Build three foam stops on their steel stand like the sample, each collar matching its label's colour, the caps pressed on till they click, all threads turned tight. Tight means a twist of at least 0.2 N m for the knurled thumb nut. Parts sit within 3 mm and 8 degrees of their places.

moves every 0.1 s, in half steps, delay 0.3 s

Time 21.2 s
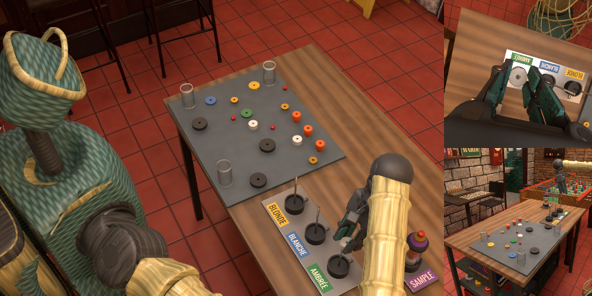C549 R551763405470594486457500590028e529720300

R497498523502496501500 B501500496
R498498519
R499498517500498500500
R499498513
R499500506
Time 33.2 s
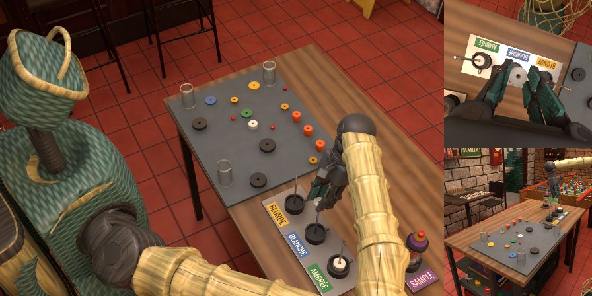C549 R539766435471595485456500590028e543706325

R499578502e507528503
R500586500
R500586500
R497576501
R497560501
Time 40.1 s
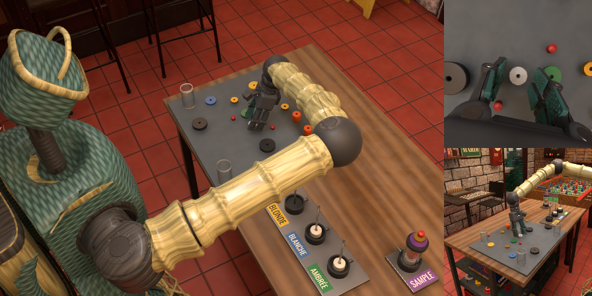C549 R499805545468595497489500599049e543712436

R500500500
hold
hold
hold
hold
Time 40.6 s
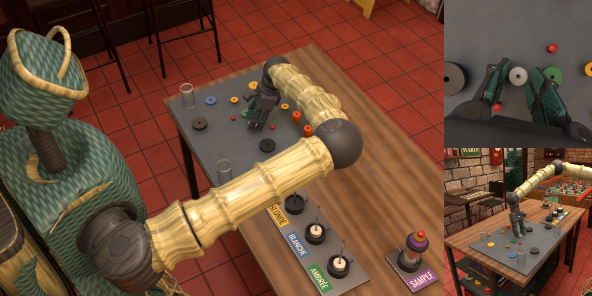C549 R500805545467595497489500599030e543712436

R500482500
R501462494
R506444476500498500500e507472473
R513438455498494499500e514468452
R522442433499492502500e519468434
R528448419499490502500e523470421
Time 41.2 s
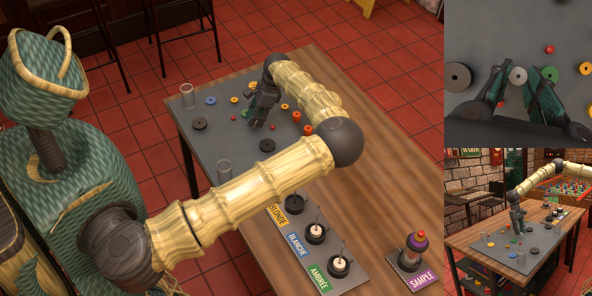C549 R500798543468595497489499599030e544707433

R530452410498490499500e523472412
R530454410498490499500e519476415
R528456410497488501500e516478411
R530454410497488501500e513478410
R530454410497490501500e510482411
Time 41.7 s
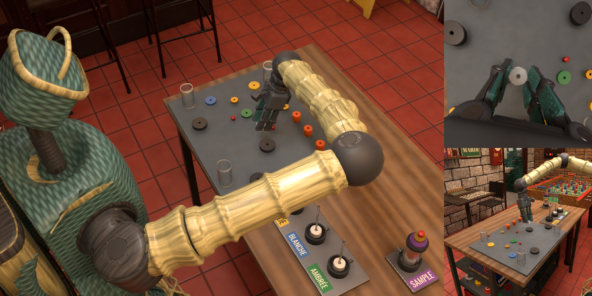C549 R507784522469595495481499598030e550699411

R530454410497490501500e506482409
R528454410498490499500e504488410
R527454412498490499500e501492411
R530454410497490501500e497490410
R530456410497490501500e495494411
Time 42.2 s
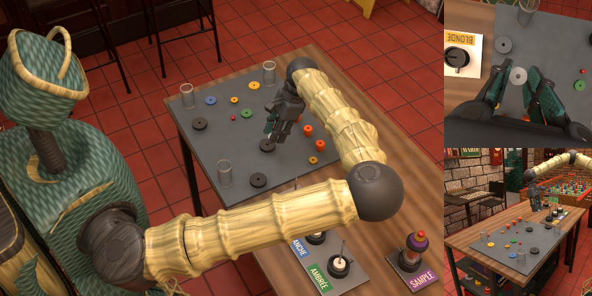C549 R516770495469595491471499596030e552695386

R531462409497488501500e492498412
R530470410498488499500e490504411
R527486418498490499500e491512420
R520504433497492501500
R514516456497494501500
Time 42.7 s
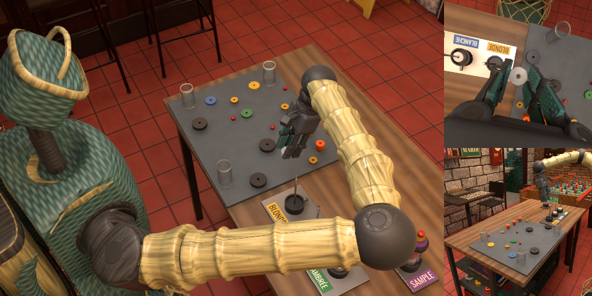C549 R524760470470595489461499592030e550694360

R509520480498496499500
R504518491
R500512496
hold
hold
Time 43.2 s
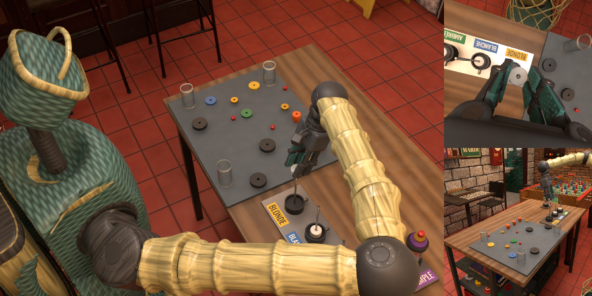C549 R527764462470595486458500591029e549697350

hold
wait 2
R499508502
R499516502
R499526502
R500538500e506520502
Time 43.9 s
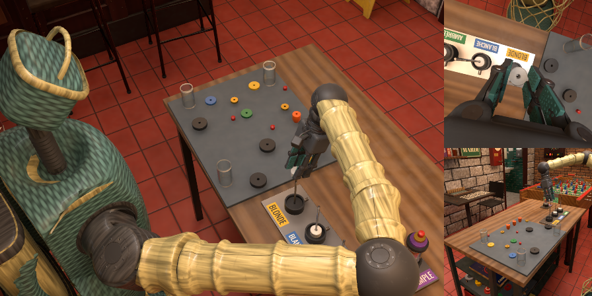C549 R527765461471595486458500591029e549697350

R500560500e509530504
R499576502e510532507
R499586502e511534511
R499586502
R500576500
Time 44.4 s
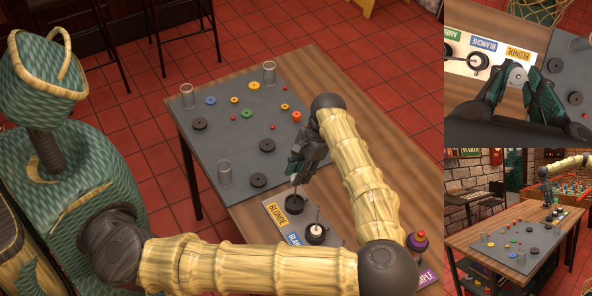C549 R527777461470594486458500591029e551703352

R498562499
R497542501e505520504
R499524502
R500510500
hold
